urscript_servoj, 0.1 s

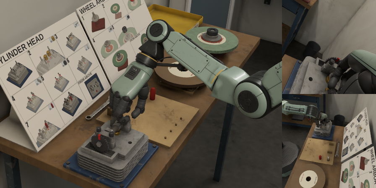R joints 0 30 71 42 -101 -83, 626 142 110, -2 7 -100, -4 100 7, 5, tips 23 40 129, 25 76 131, 8 52 90, -13 48 80. Torso joints 774. Camera -161 905 918, 59 -60 -55, -69 -72 5
servoj([-0.0040, 0.5276, 1.2423, 0.7330, -1.7584, -1.4561])
rq_move(243)
set_thumb([0.023, 0.040, 0.129])
set_index([0.025, 0.076, 0.131])
set_middle([0.008, 0.052, 0.090])
set_ring([-0.013, 0.048, 0.080])
set_torso([0.774])

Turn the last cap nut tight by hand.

servoj([-0.0252, 0.5705, 1.1779, 0.7296, -1.7920, -1.5501])
rq_move(246)
set_thumb([0.023, 0.039, 0.128])
set_index([0.024, 0.074, 0.131])
